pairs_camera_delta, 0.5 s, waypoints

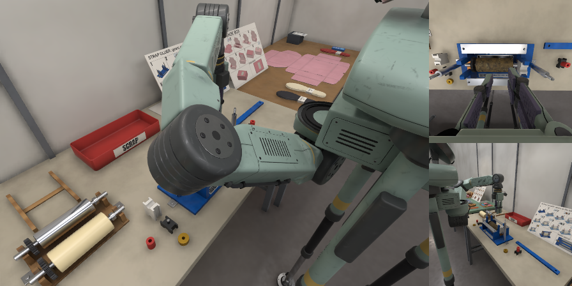R -12 -89 667, -3 77 64, 60 -50 63, 30. Base. Camera 1385, 3 -76 -65

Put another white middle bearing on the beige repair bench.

position x=+54 y=-4 z=+68 rotation rx=+0.3 ry=+0.3 rz=-0.3 | base forward=+0 left=+0 turn_left=+0.0
